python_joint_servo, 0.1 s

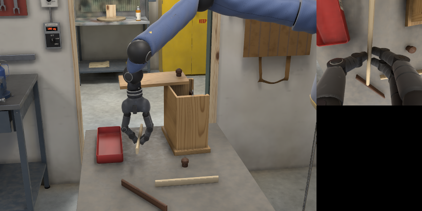R joints 103 8 -121 76 -65 22 -23, 867 29 118, -6 0 -100, -100 -2 6, 5, tips 0 -14 176, 15 12 178, -15 13 178. Torso joints 793. Base. Camera 668 1509 797, 8 -94 -34, -100 -8 -1
arm.servo_j([1.789, 0.137, -2.119, 1.326, -1.133, 0.382, -0.395])
arm.gripper.move(0.005)
arm.move_thumb(0.000, -0.014, 0.176)
arm.move_index(0.015, 0.012, 0.178)
arm.move_middle(-0.015, 0.013, 0.178)
torso.move(0.793)
base.move(0.000, 0.000, 0.000)

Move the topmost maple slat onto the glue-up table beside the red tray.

arm.servo_j([1.728, 0.089, -2.148, 1.233, -1.095, 0.369, -0.409])
arm.gripper.move(0.000)
arm.move_thumb(0.000, -0.001, 0.170)
arm.move_index(0.015, 0.001, 0.173)
arm.move_middle(-0.015, 0.003, 0.173)
torso.move(0.794)
base.move(0.000, 0.000, -0.001)
